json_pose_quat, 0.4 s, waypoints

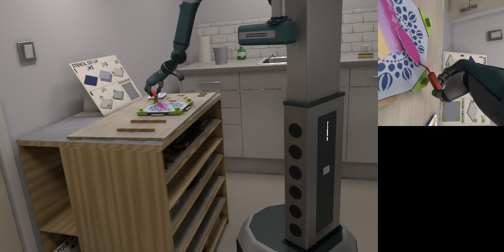R 583 353 928, 57 -17 -80, 28 96 0, 13, tips 16 32 124, 23 60 125, 7 60 125. Base. Camera -869 1216 1227, 77 -57 -28, -61 -79 -9
{"arm": {"position": [0.583, 0.353, 0.928], "rotation": [0.310, 0.132, 0.940, -0.046], "gripper": 0.013, "thumb": [0.016, 0.032, 0.124], "index": [0.023, 0.060, 0.125], "middle": [0.007, 0.060, 0.125]}, "base": [0.000, 0.000, 0.000]}

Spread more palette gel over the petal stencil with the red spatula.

{"arm": {"position": [0.613, 0.329, 0.928], "rotation": [0.308, 0.157, 0.937, -0.054], "gripper": 0.000, "thumb": [0.019, 0.051, 0.118], "index": [0.022, 0.050, 0.121], "middle": [0.005, 0.051, 0.121]}}
